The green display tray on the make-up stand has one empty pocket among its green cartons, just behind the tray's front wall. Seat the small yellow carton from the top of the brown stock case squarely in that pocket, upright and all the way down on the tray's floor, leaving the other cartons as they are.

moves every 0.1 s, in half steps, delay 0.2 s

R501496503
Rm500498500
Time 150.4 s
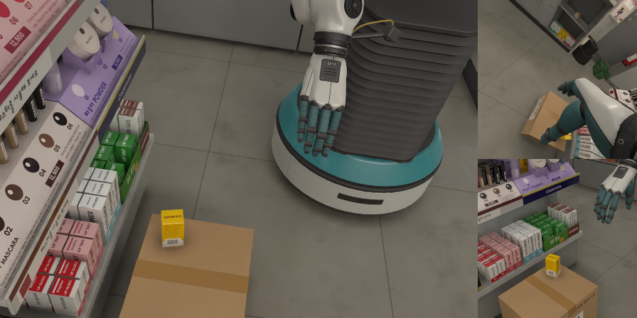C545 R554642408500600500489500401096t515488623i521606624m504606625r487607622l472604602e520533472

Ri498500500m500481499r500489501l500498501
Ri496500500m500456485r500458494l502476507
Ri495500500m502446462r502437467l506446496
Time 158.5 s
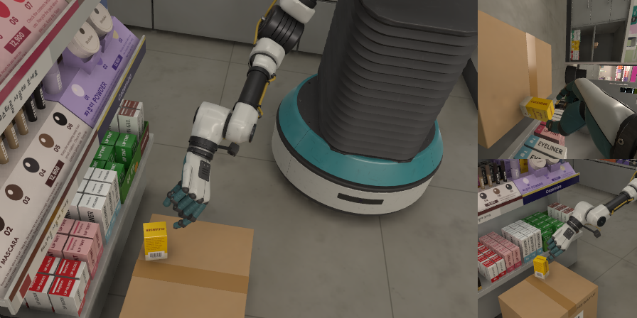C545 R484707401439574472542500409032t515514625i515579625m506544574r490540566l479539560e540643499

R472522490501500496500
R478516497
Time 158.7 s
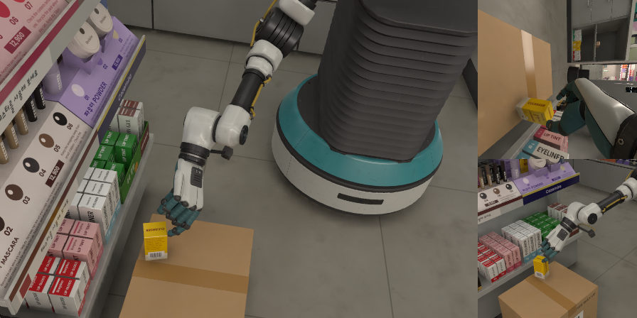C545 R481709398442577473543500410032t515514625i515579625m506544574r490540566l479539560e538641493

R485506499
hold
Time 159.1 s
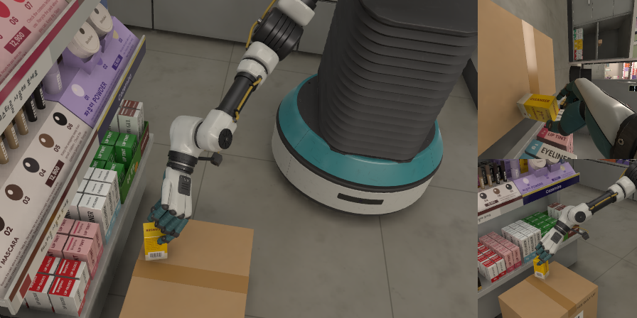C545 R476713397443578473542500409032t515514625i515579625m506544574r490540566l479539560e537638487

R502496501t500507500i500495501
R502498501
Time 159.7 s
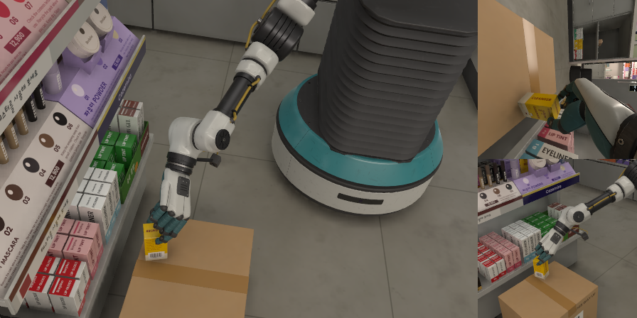C545 R476714397443577473542500409024t515520625i515574626m506544574r490540566l479539560e537637486

Rt501509498i501490498m500500497r500500497l500500497
Rt501512497i501488497l501500497
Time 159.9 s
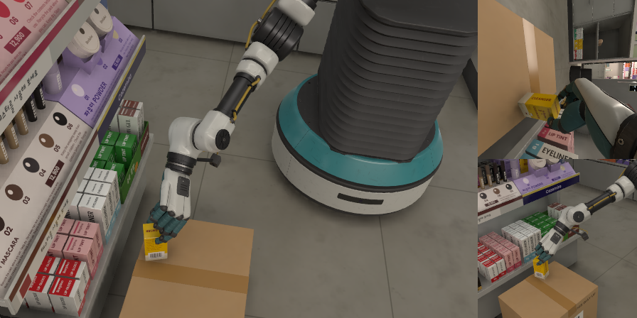C545 R476714397443578473542500409023t515520625i515574626m506544574r490540566l479539559e537637486

R503494503i501489498m500500497r500500497
Rt501513498i501489498m500500497r500500497l501501498
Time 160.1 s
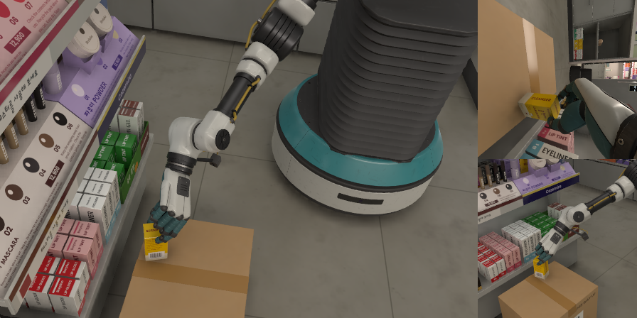C545 R476714397443578473542500409022t515521624i515572625m506544572r490540564l479539557e537637486

Rm500500497r500500497l501501498
Rm500500497r500500497l500500498
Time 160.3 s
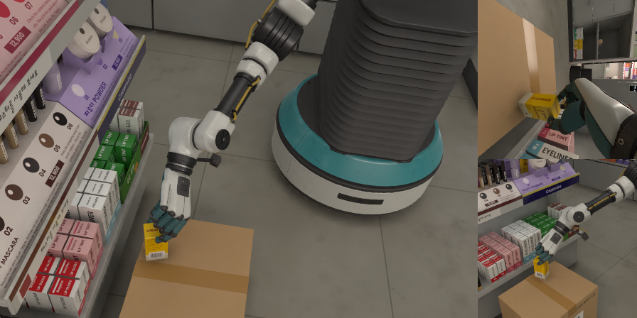C545 R476714397443578473542500409022t515521624i515572625m506544570r490540562l479540556e537637487

Rm500500497r500500497l500500498
hold
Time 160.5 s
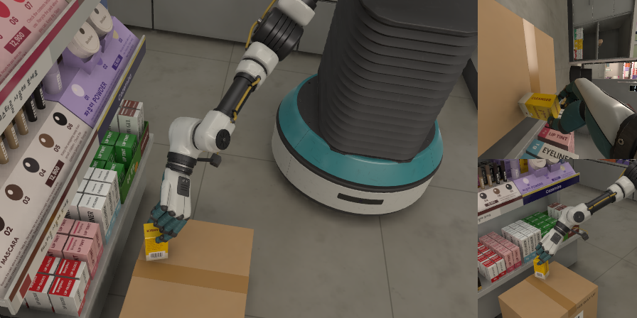C545 R476714397443578473542500409021t515522624i515572625m506544568r490540561l479540555e537637487

Ri502488498m500500497r500501498l500501498
R504490501
R505484504500504500500
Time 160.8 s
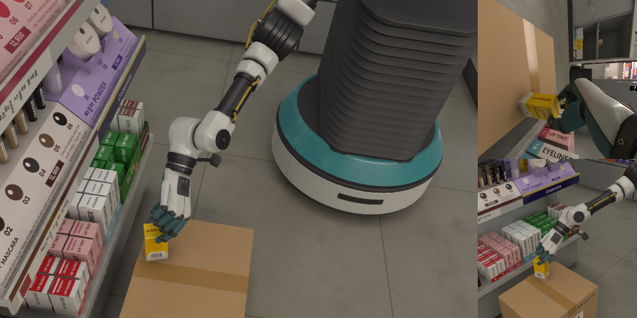C545 R476714397443578473542500409021t515522625i515572625m506544566r490540559l479540553e537637487

R508482507500510500500m500501498r500501499l500501499
R516486510500520500500
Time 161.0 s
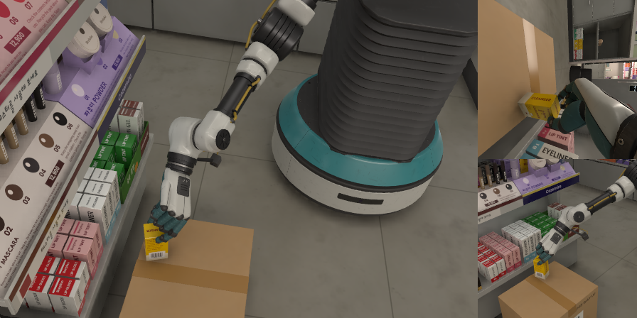C545 R476713397443578473542500409021t515522625i516572625m506544564r490541558l478541552e537638488

R520488511500528500500
R521490511500530500500r499501499
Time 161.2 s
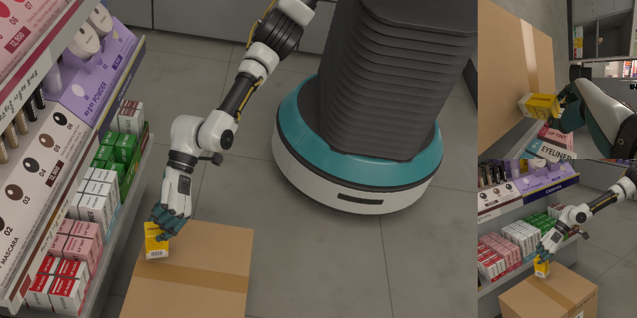C545 R477712398442578476538500408022t515522625i516572625m506544563r490541557l478541552e539640490

R521490511499530502500
R521494511499530502500
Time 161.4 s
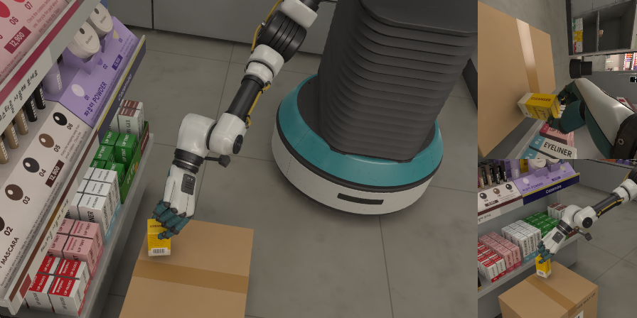C545 R478712399441578481531500405022t515522625i516572625m506545563r490541557l478542551e541641491

R522494510499532502500
R520496511500532500500
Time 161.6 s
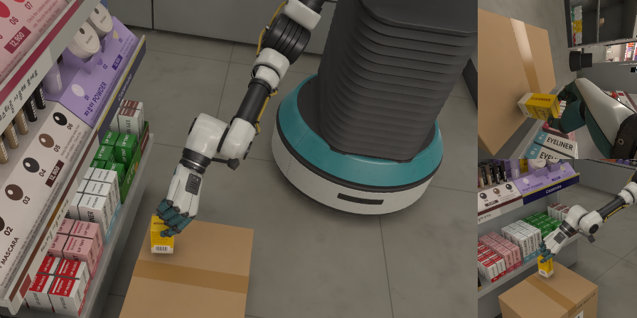C545 R481711401438578488519500402022t515522625i516572625m506545562r490542556l478542551e546644493

R520496511500530500500
R518494510499530502500
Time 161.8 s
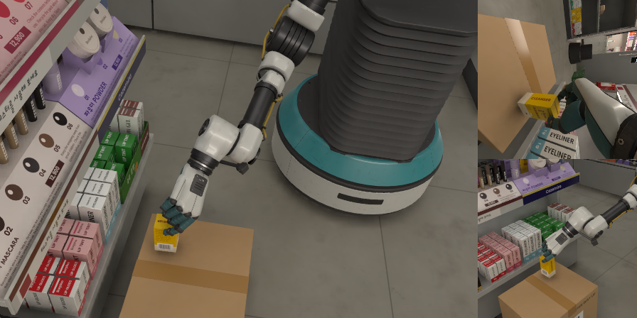C545 R483711402437578495508500400022t515522625i516572625m506545562r490542556l478542551e548646493

R520496511499530502500
R518496510497532501500
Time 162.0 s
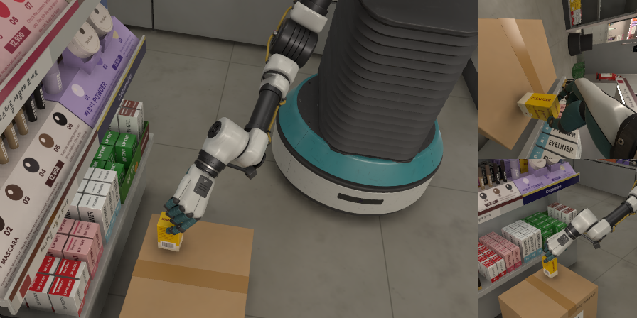C545 R485711403437578502498501400022t515522625i516572625m506545562r490542556l478542551e550646492

R518498510498530499500
R518500510500528500500
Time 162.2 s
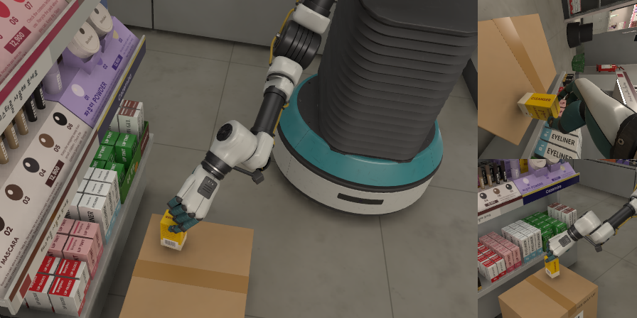C545 R486711404437578508487500401022t515522625i516572625m506545562r490542556l478542551e552647492

R514502509500522500500
R509506505
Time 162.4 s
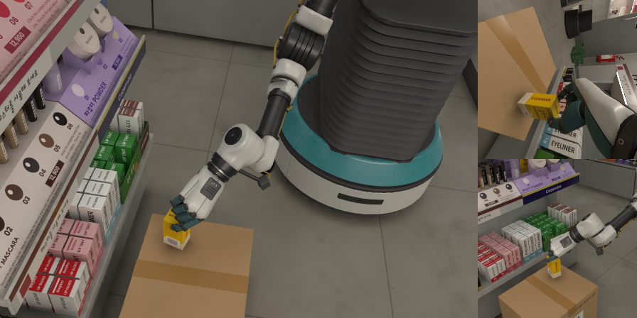C545 R488712405439578514477500403022t515522625i516572625m506545562r490542556l478542551e554647490

R503506503500504500500
hold
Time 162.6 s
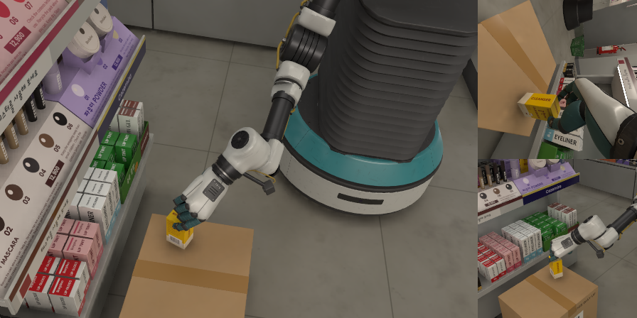C545 R490713406440578519470500405022t515522625i516572625m506545562r490542556l478542551e555647489

hold
hold
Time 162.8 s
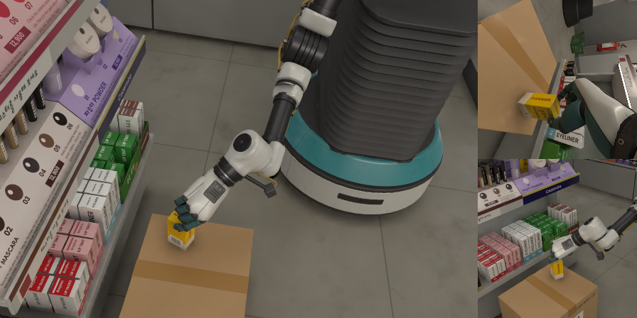C545 R490714406440578519469500405022t515522625i516572625m506545562r490542556l478542551e555647489

hold
hold
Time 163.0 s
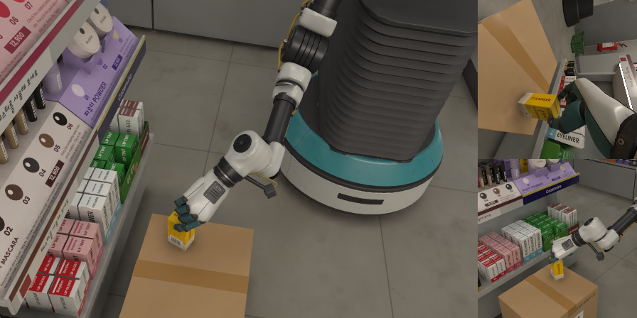C545 R490714406440578519469500405022t515522625i516572625m506545562r490542556l478542551e555647489

R498496499
hold
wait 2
